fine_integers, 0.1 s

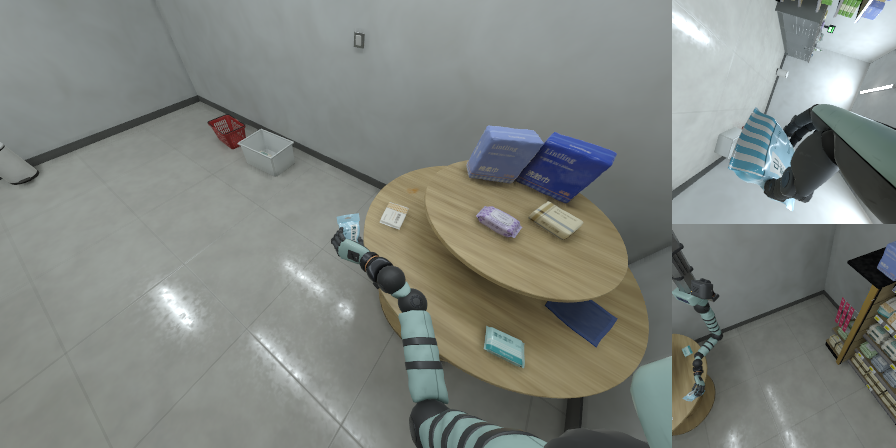R 155 -527 252, -4 -93 -36, 100 -5 2, 56, tips 15 11 125, 24 81 126, 5 82 126, -13 75 122, -34 75 110. Base. Head -90 52. Camera 200 -75 917, 0 -62 -79, -100 0 0
15456,-52685,25173,15263,14301,-10253,5592,1513,1061,12467,2359,8118,12555,500,8186,12585,-1328,7505,12211,-3385,7463,10959,0,0,0,-15695,9070

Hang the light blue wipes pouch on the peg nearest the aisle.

18391,-51256,29020,13883,13390,-11026,4064,1514,1580,12446,2351,7827,12527,500,7909,12498,-1277,7451,12201,-3384,7534,10960,3,9,0,-15684,9073
